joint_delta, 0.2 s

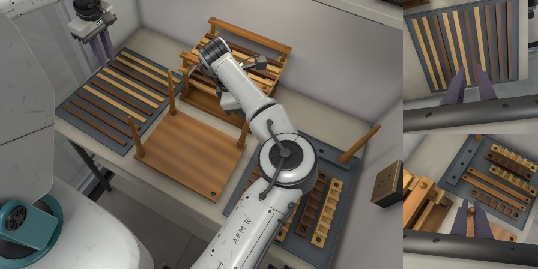R joints 106 10 -109 69 -94 98 -57, 583 -159 184, 19 -46 -87, -93 -37 0, 13. L joints 107 48 -103 76 -79 93 -65, 540 340 189, 0 0 -100, -100 4 0, 25. Torso joints 340. Base. Camera 113 -236 846, 46 23 -86, 51 -86 4

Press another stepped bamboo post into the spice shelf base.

R492500496502495493505487 L500499500499500500500500
